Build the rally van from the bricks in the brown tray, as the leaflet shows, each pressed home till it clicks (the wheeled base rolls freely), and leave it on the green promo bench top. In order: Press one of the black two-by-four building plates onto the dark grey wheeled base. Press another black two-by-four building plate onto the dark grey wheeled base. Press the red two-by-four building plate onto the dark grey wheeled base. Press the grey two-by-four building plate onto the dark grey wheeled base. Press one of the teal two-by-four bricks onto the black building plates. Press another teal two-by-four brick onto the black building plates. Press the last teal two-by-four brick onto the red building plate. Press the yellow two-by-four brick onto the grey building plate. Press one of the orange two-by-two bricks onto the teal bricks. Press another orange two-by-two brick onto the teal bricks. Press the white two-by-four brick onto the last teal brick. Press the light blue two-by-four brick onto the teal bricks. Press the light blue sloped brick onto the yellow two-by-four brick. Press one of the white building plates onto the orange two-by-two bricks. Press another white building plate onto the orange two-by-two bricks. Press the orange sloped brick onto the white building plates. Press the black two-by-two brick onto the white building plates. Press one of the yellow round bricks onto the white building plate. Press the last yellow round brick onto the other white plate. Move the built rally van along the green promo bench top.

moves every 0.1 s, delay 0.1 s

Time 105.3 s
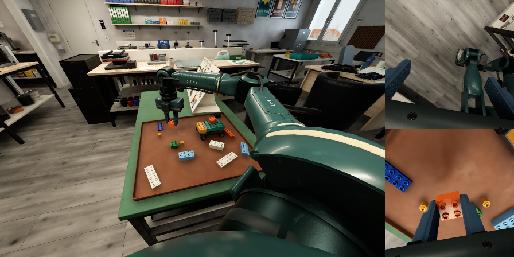C537 R479587380499600500596501472030e549536351 L400571217500600500572500569110e396538145 E456537

R561490504499481499500
R560490504500481500500
R560490504500481500500
R557490504499482499500
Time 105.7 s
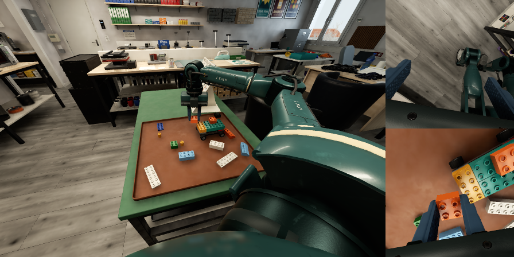C537 R506582381499600500600501501030e571537345 L400571217500600500572500569110e396538145 E456537

R550493503499484499500
R533502502500489499500
R517510501500494500500
R506509500
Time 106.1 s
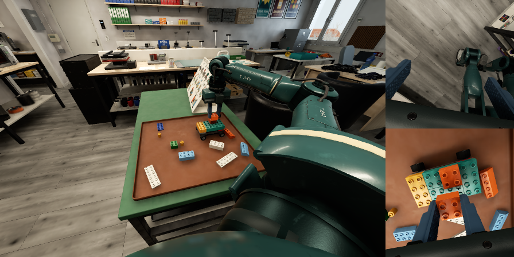C537 R526580383500600500597500523030e585539337 L400570217500600500572500569110e396538145 E456537

hold
hold
hold
R499503499
R499507498501500500500
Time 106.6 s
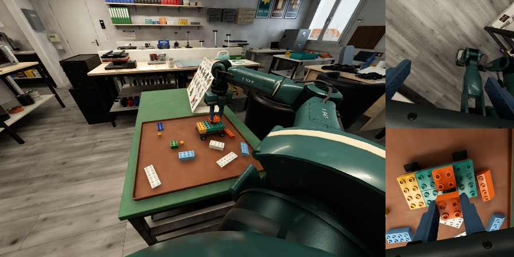C537 R528582383500600500597501525030e586539336 L400571217500600500572500569110e396538145 E456537

R500510499
R500511500
R500510501
R500508501
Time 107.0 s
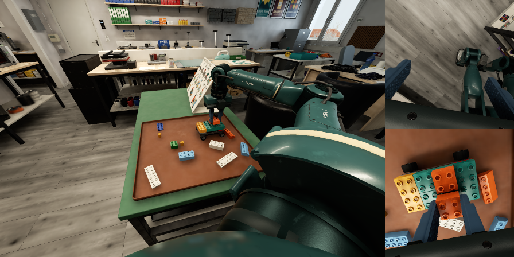C537 R527586382500600501597500525030e586540335 L400571217500600500572500569110e396538145 E456537

R500506501
R500505500
R500507500
R501508500
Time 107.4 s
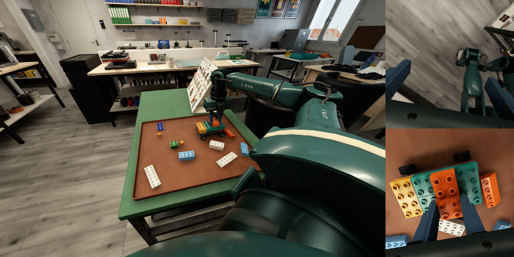C537 R527589383499600501597500525030e587540335 L400571217500600500572500569110e396538145 E456537

R501511500
R501514500
hold
hold
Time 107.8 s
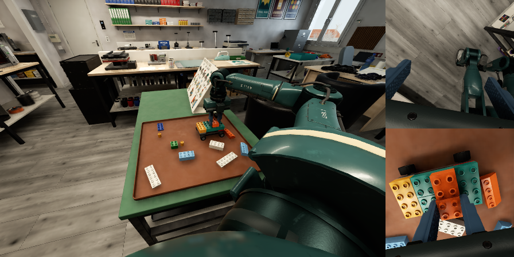C537 R527589383500600502597500525030e586540336 L400571218500600501572500569110e397538146 E456537

R502514500498500500500
hold
hold
hold
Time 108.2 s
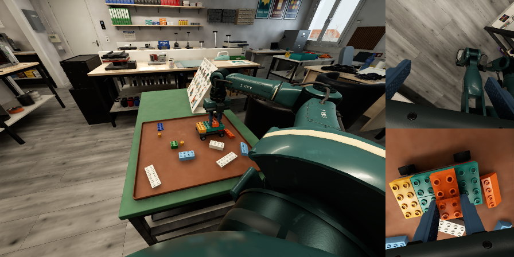C537 R527589383500600501597500525030e586540336 L400571218500600501572500569110e397538146 E456537

R501508500499500500500
R501503500
R501500500
R501498500
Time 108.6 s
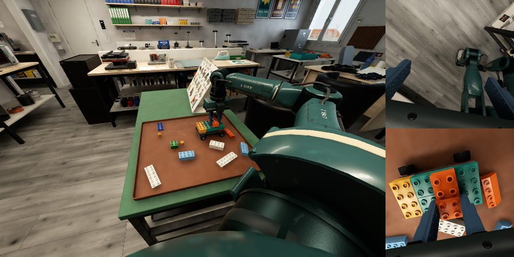C537 R527589383500600501597500525030e586540336 L400571218500600500572500569110e396538145 E456537

R500497500
R500498500
hold
hold
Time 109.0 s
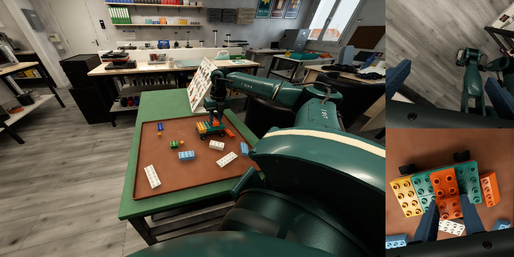C537 R527588382500600500597500525030e586540335 L400570217500600500572500569110e396538145 E456537

R500500501501500500500
R500499501
R500500500
R500502500
R500503500
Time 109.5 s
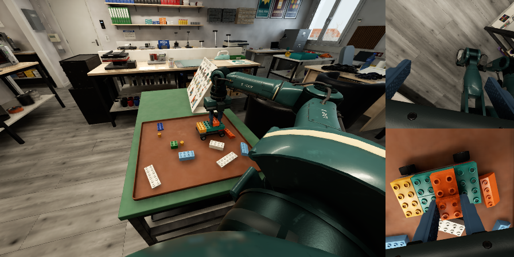C537 R527588383500600501597500525030e587540335 L400570217500600500572500569110e396538145 E456537

R501504500
R501506500
R500508500
R500511500
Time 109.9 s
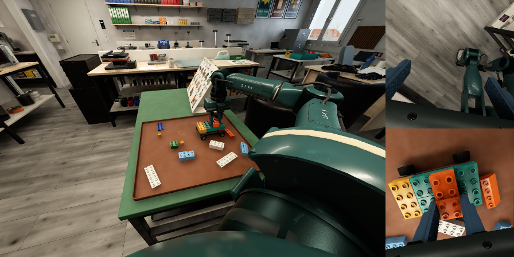C537 R528590383499600501597500525030e587540335 L400571218500600500572500569110e396538145 E456537

R500512500
R501511500
hold
hold
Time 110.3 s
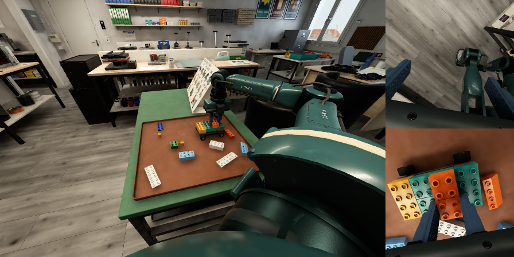C537 R527590383499600502597501525030e587540336 L400571218500600501572500569110e396538146 E456537

hold
R502506501
R502501501500500499510
R501500500
R500500500
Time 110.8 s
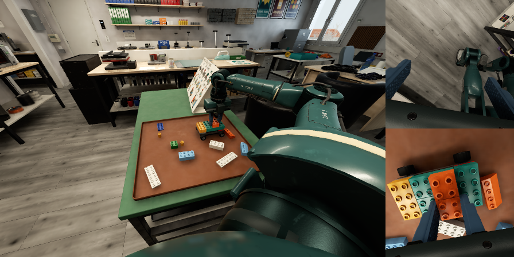C537 R528590383499600501597501525032e587540335 L400571217500600500572500569110e396538145 E456537

hold
R500498500
R500490500
R500479498500502500500
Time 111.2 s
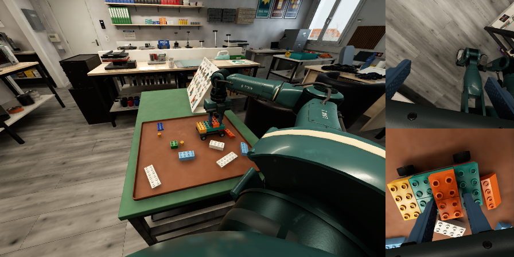C537 R528590383500600501597500525040e587540335 L400570217500600500572500569110e396538145 E456537

R500473490500508500500
R500474480500515500534
R500493468499524500500
R500514460499530500500
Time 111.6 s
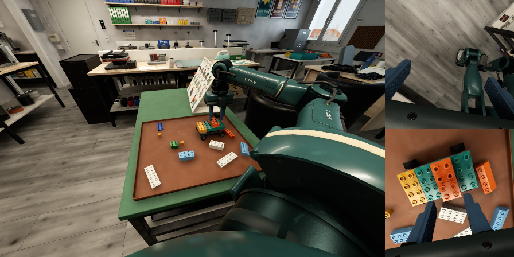C537 R528580378500600502599500514042e588539334 L400570217500600500572500569110e396538145 E456537

R501526460499531500500
R501529465499527500500
R500528478499516500500
R500524492
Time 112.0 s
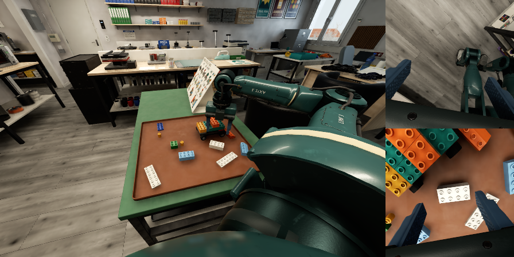C537 R528589362500600501596500471074e595540328 L400570217500600500572500569110e396538145 E456537

R501514499
hold
R500500500
hold
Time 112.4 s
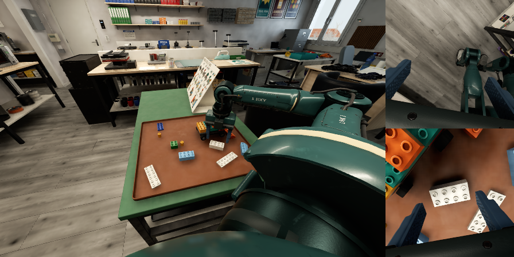C537 R528595360500600501594500467074e596540327 L400570217500600500572500569110e396538145 E456537

R500501500
R500506500
R500511500
R500515500
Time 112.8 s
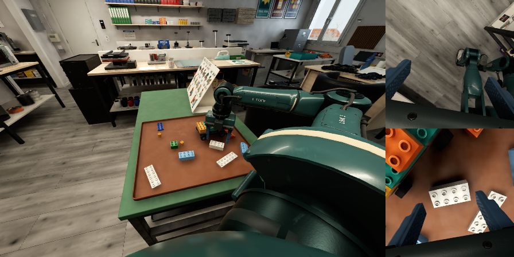C537 R528597360500600500594500467074e596540327 L400571217500600500572500569110e396538145 E456537

R501517500
R501516500
R500512500
R500507500
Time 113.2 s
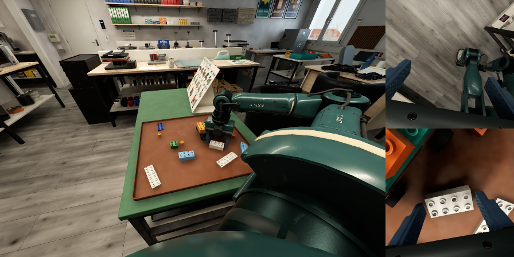C537 R528603360500600500594500467074e595541327 L400571217500600500572500569110e396538145 E456537

hold
hold
R500500500500500500460
R500500500500500500460
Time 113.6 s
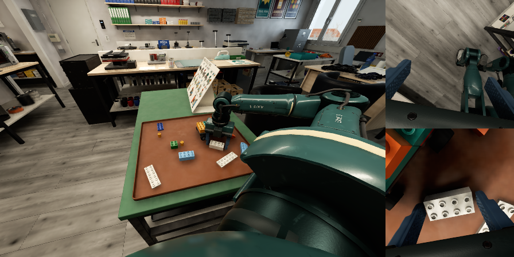C537 R528605360500600500594500467074e595541327 L400571217500600500572500569110e396538145 E456537

R500500500500500500460
R500500500500500500460
R500500500500500500490
R500500500500500500490
R500500500500500500490
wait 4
R500490500
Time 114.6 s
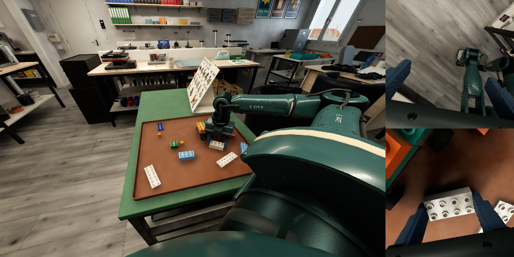C537 R528605360500600500594500467062e595541327 L400571217500600500572500569110e396538145 E456537

R499478500
R499464501500501500500
R500455504499504500500
R503455514500513500500
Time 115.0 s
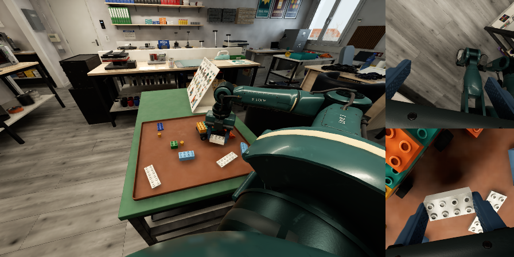C537 R528593360500600501594500466062e596540327 L400571217500600500572500569110e396538145 E456537

R505463524500523500500
R507477530500530500500
R507489532500532499500
R508496533500533499500
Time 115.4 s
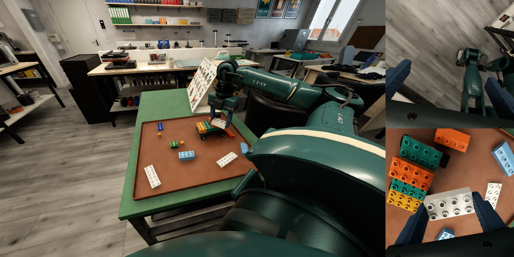C537 R530579371499600500576500435062e593540330 L400571217500600500572500569110e396538145 E456537

R507499532501533500500
R507500531501531500500
R506501527501527499500
R504507518501518499500
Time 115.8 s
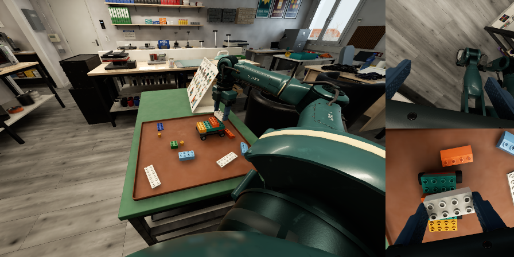C537 R533579384500600499537500407062e588540334 L400571217500600500572500569110e396538145 E456537

R502512509501509500500
R502509503
R501504501500501500500
hold
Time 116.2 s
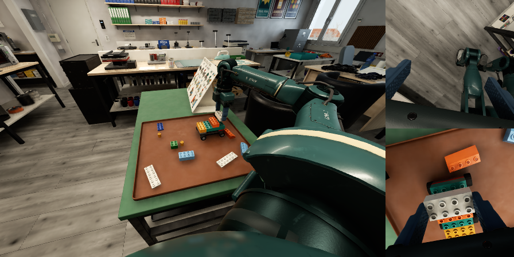C537 R534582388500600500525500403062e587540335 L400571217500600500572500569110e396538145 E456537

hold
R501503500500499500500
R502506501
R502510500
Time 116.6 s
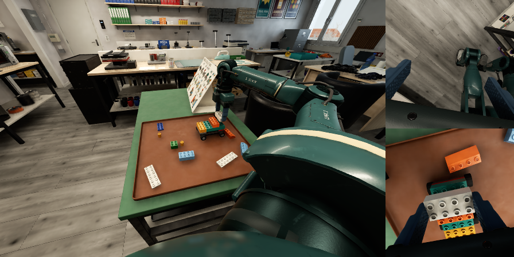C537 R535583388500600500525500403062e587540335 L400571217500600500572500569110e396538145 E456537

R501512500
R499510500
R498507499
R498506499
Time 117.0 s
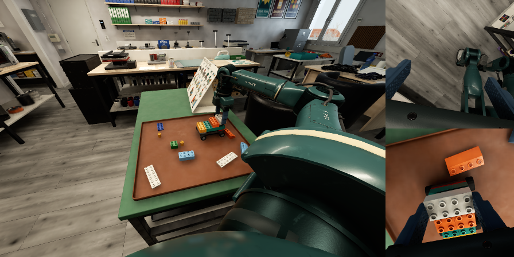C537 R535588388500600500525500403062e587541335 L400571217500600500572500569110e396538145 E456537

R499506500
R500508500
R500511500
R501516500
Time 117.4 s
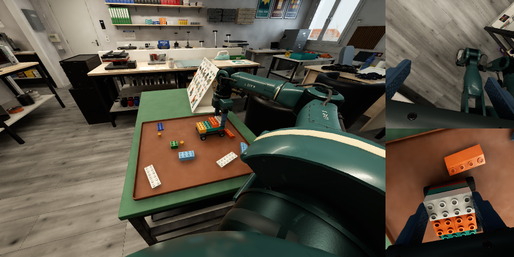C537 R534590388500600500525500403062e587541335 L400571218500600500572500569110e396538146 E456537

R501519500498500499500
R501518500
R502518500
hold
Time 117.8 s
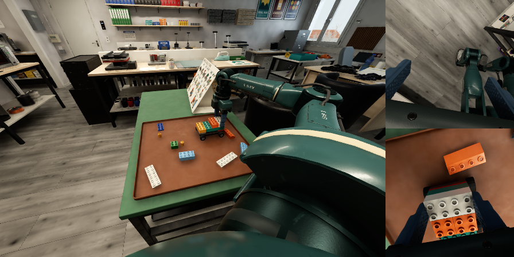C537 R534590389500600500525500403062e587541336 L400571218500600501572499569110e397538146 E456537

hold
hold
R502509501
R502502501500499499510
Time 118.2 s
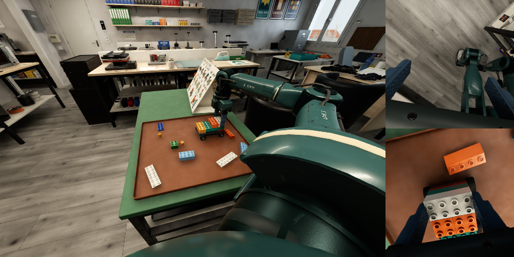C537 R534590389500600500525500403062e587541336 L400571218500600501572499569110e397538146 E456537

R502500500
R501500500500500500500
hold
R500498500
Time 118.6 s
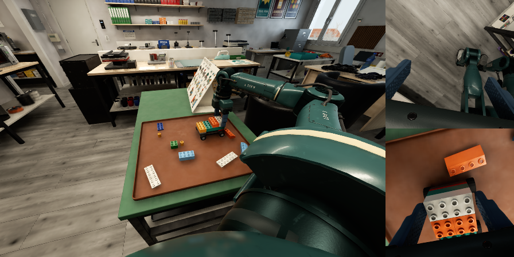C537 R534590388500600500526500403072e587541335 L400570217500600500572500569110e396538145 E456537

R500489500
R498479499500499500500
R492471493500493500500
R485470485500485500500
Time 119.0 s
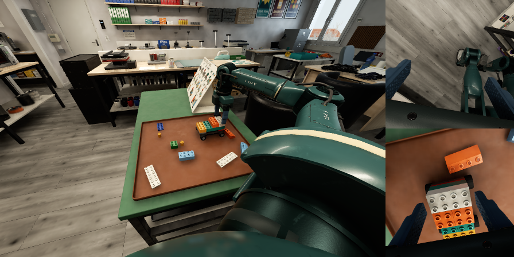C537 R534584387500600500527500404072e587540335 L400570217500600500572500569110e396538145 E456537

R477486476499476500500
R471505469499469500500
R468515465499466500500e497498503 Le499500500
R468517465500465500500
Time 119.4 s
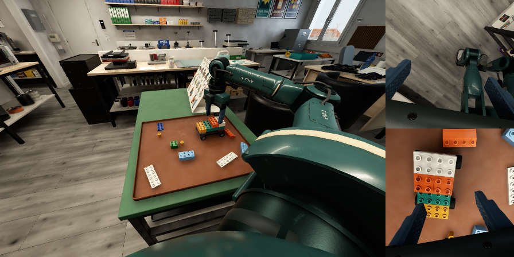C537 R523581376500600500562500421072e586540336 L400570217500600500572500569110e396538145 E456537

R467516465500465501500
R468517465499466500500
R468516465499466500500
R468515465499466500500
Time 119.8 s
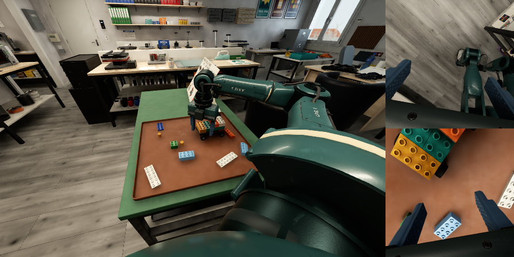C537 R509588361500600501593500462072e582540339 L400570217500600500572500569110e396538145 E456537

R470515467499468500500
R472514471499471501500
R479510478500478501500
R486507484500485500500
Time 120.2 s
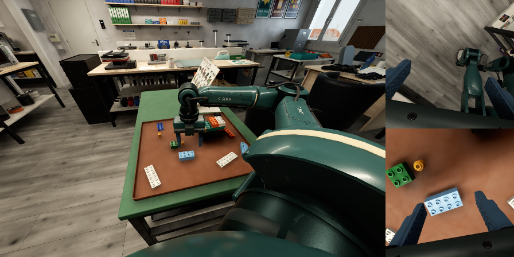C537 R497594348500600500600500508072e573542344 L400570217500600500572500569110e396538145 E456537

R493504492500492500500
R498501498
hold
hold
R500505500
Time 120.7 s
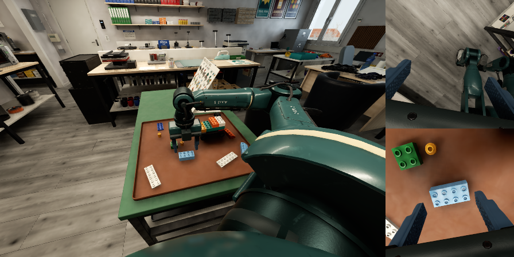C537 R494595345500600501598500518072e569543346 L400570217500600500572500569110e396538145 E456537

R500512499499501500500
R500516499
R500517500
R500516500
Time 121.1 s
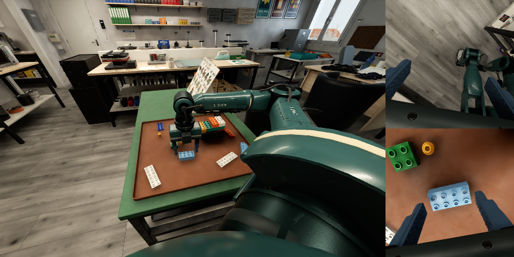C537 R494599344500600500599500517072e569544346 L400570217500600500572500569110e396538145 E456537

R500513499e501501500
R500507500e501499500
Re501499500
hold
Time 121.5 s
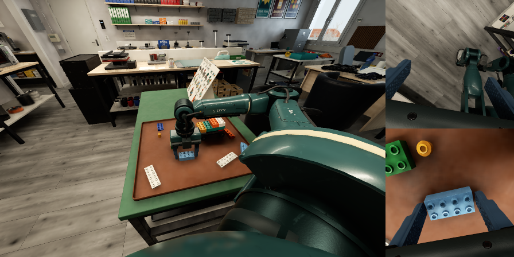C537 R494605344500600500599500517072e569545346 L400571217500600500572500569110e396538145 E456537

R500500500500500500460
R500500500500500500460
R500500500500500500460
R500500500500500500460
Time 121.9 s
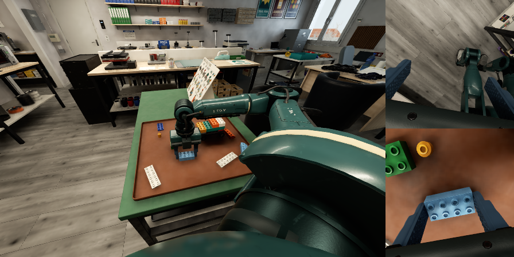C537 R494605345500600500599500517063e569545346 L400571217500600500572500569110e396538145 E456537

R500500499500500500490
R500500499500500500490
R500500500500500500490
hold
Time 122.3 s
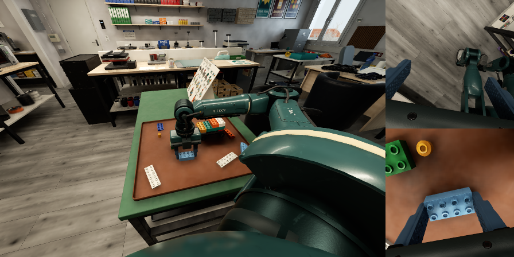C537 R494605344500600500599500517062e569545346 L400571217500600500572500569110e396538145 E456537

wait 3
R500489500
R501478502500502500500
R506470509500510500500
R511469518500519500500
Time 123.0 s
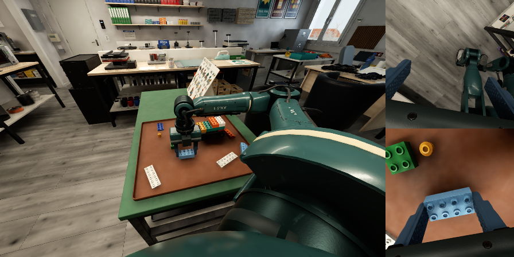C537 R494600345500600500599500516062e569544345 L400571217500600500572500569110e396538145 E456537

R516475526500528500500
R519484530500533499500
R520488532500534499500
R520489532501534500500
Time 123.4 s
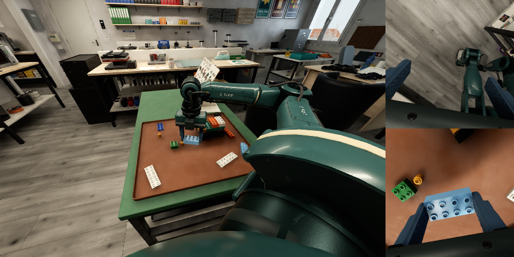C537 R500589355500600499597500478062e575541343 L400571217500600500572500569110e396538145 E456537

R520488532501534500500
R520488532501534500500
R520488532501534499500
R520489532501534499500
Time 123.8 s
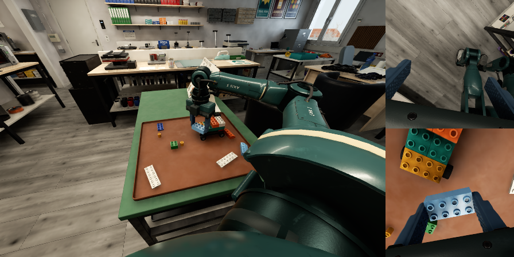C537 R509584369499600500574500433062e579540341 L400571217500600500572500569110e396538145 E456537

R519489530500532500500
R517492527500529500500
R511500518501520500500
R505509509501510499500
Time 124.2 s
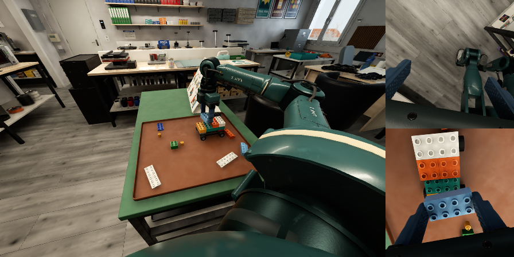C537 R517580381500600499534499406062e579540341 L400571217500600500572500569110e396538145 E456537

R503509504
R501504501500501500500
R500500500
hold
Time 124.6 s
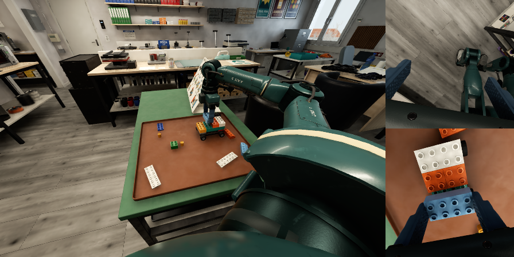C537 R519583384500600500525500403062e579540340 L400571217500600500572500569110e396538145 E456537

hold
hold
R498504499500499500500
R496508499500499501500
R497511499
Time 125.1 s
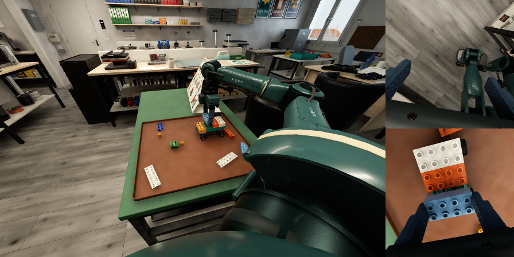C537 R518584384500600500525500403062e579540341 L400571217500600500572500569110e396538145 E456537

R500512500
R502510500
R502507500
R501506500
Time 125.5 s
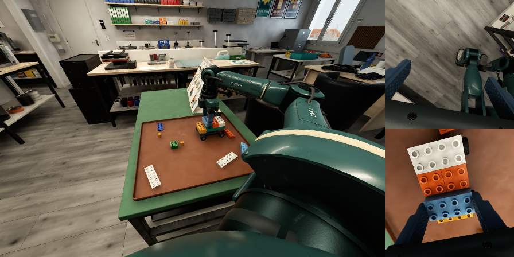C537 R518588384499600500525500403062e580541340 L400571217500600500572500569110e396538145 E456537

R501506500
R501508500
R501511500e500498500 Le500501500
R500516500499499500500
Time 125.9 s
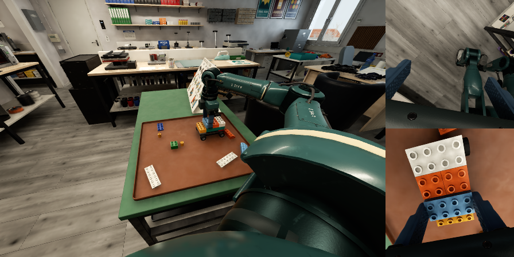C537 R519589384499600500525500403062e580542340 L400571218500600500572500569110e396538146 E456537

R501521500
hold
R503521501
R503521501498500498500
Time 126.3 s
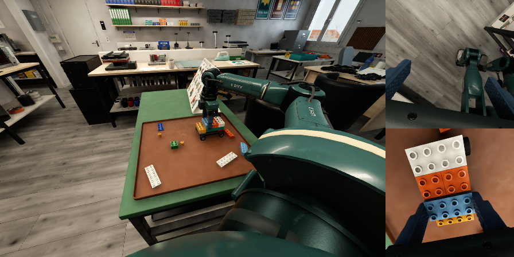C537 R518589385498600501526501403062e580541341 L400571218500600501572499569110e396538146 E456537

hold
hold
hold
R503512501499500498500
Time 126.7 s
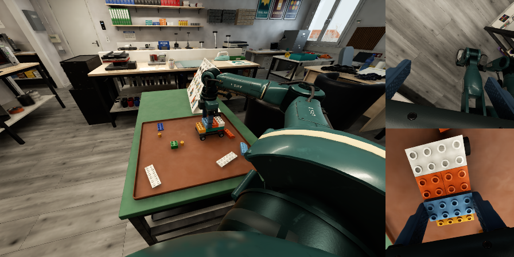C537 R518589385498600500526501403062e580541341 L400571218500600501572499569110e396538146 E456537

R503504501
R502500501499500499500
R501498500
R500498500
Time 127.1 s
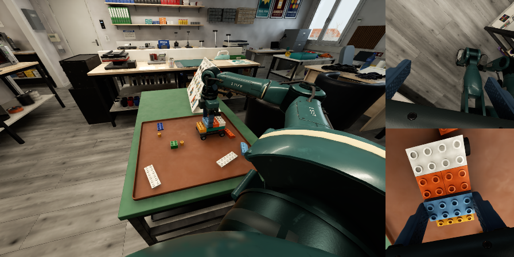C537 R519589384499600499526500403062e580540340 L400570217500600500572500569110e396538145 E456537

hold
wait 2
R501499500
R502499501501501501500
R502500501
